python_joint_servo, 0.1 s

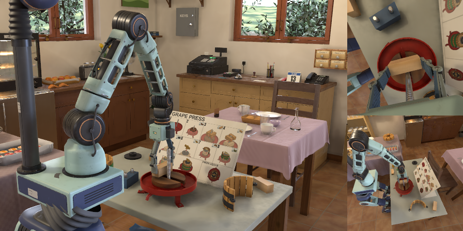R joints 18 24 18 126 -15 31 -78, 415 -16 117, 1 -1 -100, 100 -1 1, 93. Torso joints 328. Base. Camera -727 -914 674, 78 58 -23, 60 -80 1
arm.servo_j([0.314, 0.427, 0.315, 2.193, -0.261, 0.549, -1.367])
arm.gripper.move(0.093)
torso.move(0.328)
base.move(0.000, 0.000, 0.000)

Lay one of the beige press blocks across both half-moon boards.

arm.servo_j([0.312, 0.442, 0.306, 2.195, -0.272, 0.530, -1.363])
arm.gripper.move(0.080)
